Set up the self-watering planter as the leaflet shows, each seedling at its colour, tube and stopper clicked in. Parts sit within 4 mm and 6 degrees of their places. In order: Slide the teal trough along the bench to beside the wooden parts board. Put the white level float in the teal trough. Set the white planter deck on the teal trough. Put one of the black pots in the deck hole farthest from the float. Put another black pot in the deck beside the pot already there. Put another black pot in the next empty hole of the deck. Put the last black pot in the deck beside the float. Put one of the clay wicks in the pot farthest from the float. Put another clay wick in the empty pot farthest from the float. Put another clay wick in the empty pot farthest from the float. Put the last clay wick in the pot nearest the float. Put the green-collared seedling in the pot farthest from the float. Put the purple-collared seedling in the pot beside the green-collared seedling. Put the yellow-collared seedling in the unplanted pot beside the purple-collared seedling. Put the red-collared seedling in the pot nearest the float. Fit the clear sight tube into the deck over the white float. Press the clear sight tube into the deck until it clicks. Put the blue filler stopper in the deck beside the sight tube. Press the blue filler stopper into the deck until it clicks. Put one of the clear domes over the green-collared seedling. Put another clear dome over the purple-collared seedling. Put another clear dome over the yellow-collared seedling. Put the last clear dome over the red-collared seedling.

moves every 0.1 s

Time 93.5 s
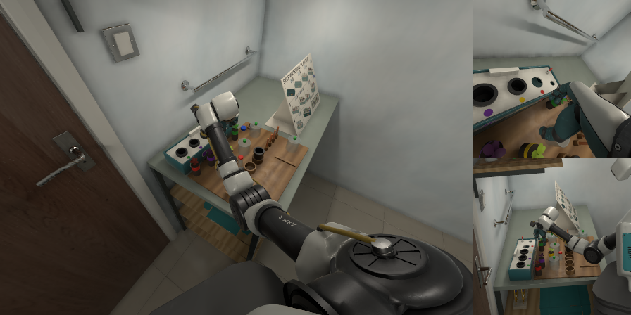C548 R492626402501600503499497600060t516509624i524584626m506584626r490540565l478539559e513611307 E472545

R554498476500490501500
R554498475500490501500
R552497476500490500500
R550497477500491500500
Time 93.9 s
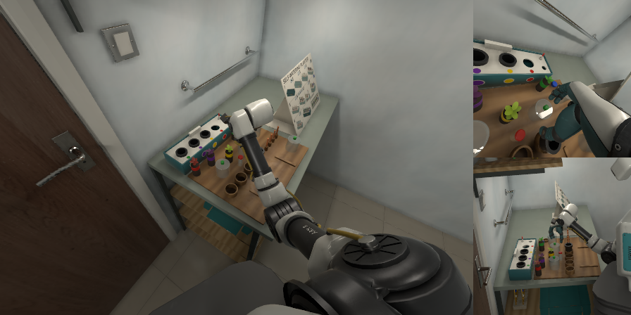C548 R513626393500600503486497599060t516509624i524584626m506584626r490540566l478539559e538620303 E472545

R540498482500492500500
R528498486500494501500
R514498492
hold
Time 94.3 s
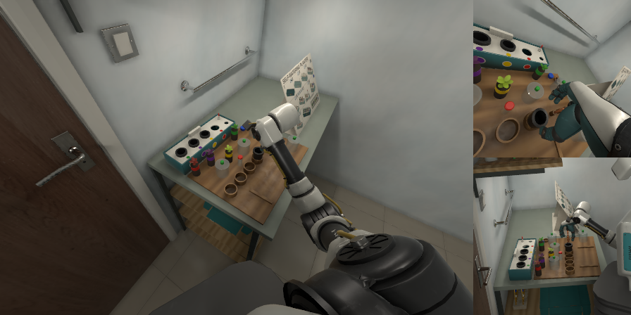C547 R525626387499600504477496597060t516509624i524584626m506584626r490540566l478539559e560618299 E472545

hold
hold
hold
hold
hold
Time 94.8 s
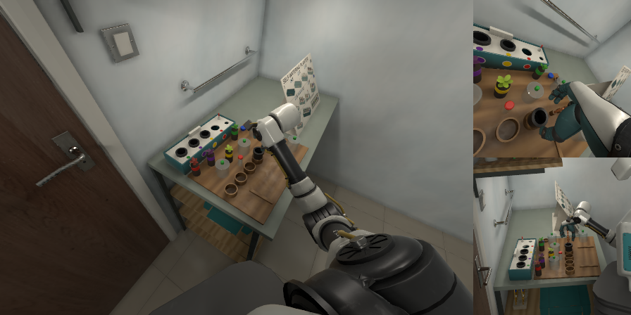C548 R525626387499600503477497597060t516509624i524584626m506584626r490540566l478539559e561618299 E472545

R500505499
R500512499
R500519498
R500521498
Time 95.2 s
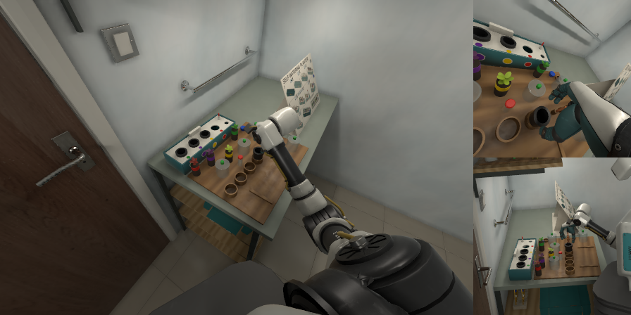C548 R525629388499600503478497597060t516509624i524584626m506584626r490540566l478539559e561619297 E472545

R500520499
R499515499
R499507499
hold
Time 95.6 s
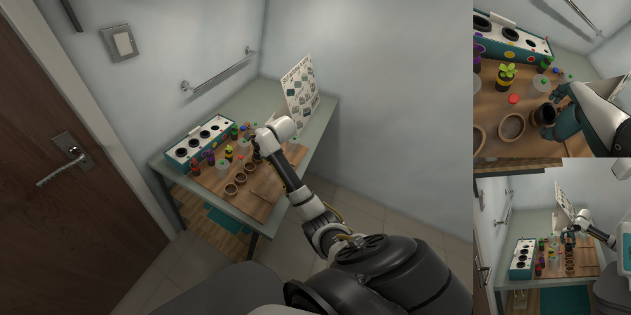C548 R525637387499600503477497597060t516509624i524584626m506584626r490540566l478539559e560621295 E472545

hold
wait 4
R499499499t499505500i499496500m500495500
hold
Rt500505500i500496500m500495500
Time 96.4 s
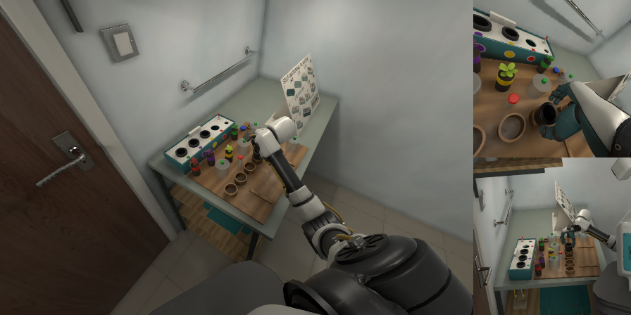C547 R525637388499600503478497597053t515513624i523581626m506580626r490540566l478539559e560621294 E472545

Rt500504500i500495500m500494500
Rt500504500i500495500m500494500
Rt500504500i500495500m500494500
Rt500499500i500494500m500499500
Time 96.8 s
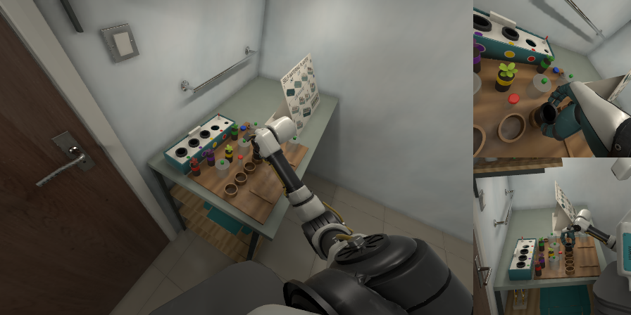C547 R525637388499600503478497597045t515516624i524576626m506575626r490540566l478539559e560621294 E472545

R499497499i500494500
R499489499t500504500i500498500m500497499
R499479499t501513499i500497499m500494498r500500498l501500499
R500465499t501520497i499494498m500491497r500500497l501500497
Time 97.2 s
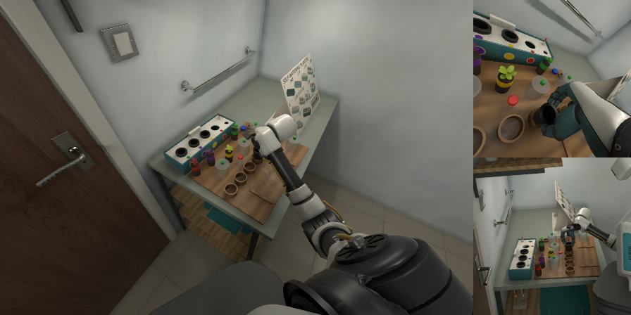C548 R525634388499600503478496597044t515515625i524574626m506573625r490540566l478539559e560620296 E472545

R499456499500500499500t501519496i499492498
R497451504t501519496i499490498m500490497r500500497
R493455511r500500497l500500498
R487467523l500501498
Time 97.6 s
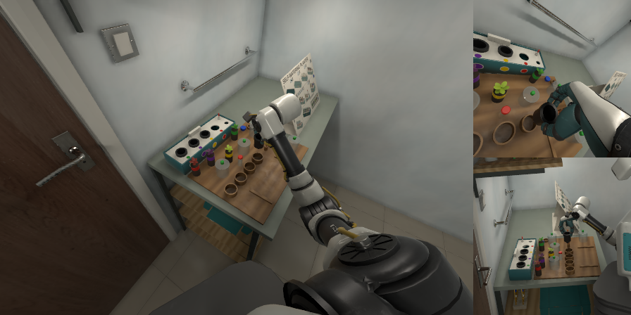C547 R524617390500600504477496597042t515517624i524574625m506573625r490540562l479540556e557615305 E472545

R481479534r500500497l501501498
R477489543l500501498
R475495547r500501497l500501498
R475498548
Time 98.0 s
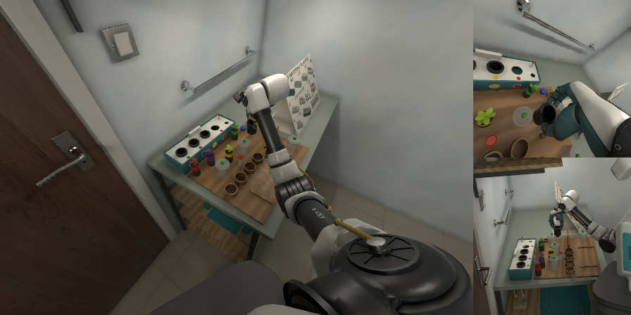C548 R516612405500600502477498597042t515517624i524574625m506573625r490540559l479541553e539607316 E472545

R475498547l500501498
R477498546r499501498
R478498542
R483498531
